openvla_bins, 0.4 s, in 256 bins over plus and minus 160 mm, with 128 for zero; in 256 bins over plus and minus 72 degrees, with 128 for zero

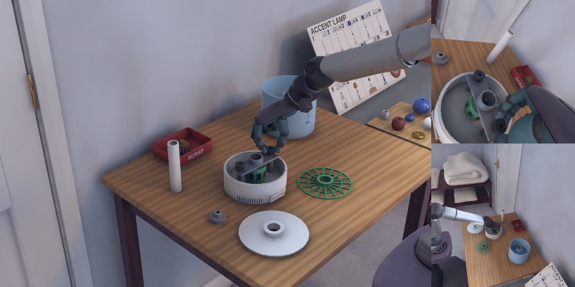R 139 10 1470, 3 86 51, -98 -7 18, 16, tips 15 31 124, 24 61 125, 6 63 125, -10 42 57, -22 42 51. Base. Camera 867, -2 -86 -52

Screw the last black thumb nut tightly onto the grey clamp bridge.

128 128 128 129 169 152 2 128 128 128 128 128 128 128 128 128 128 129 127 128 128 128 128 128 128
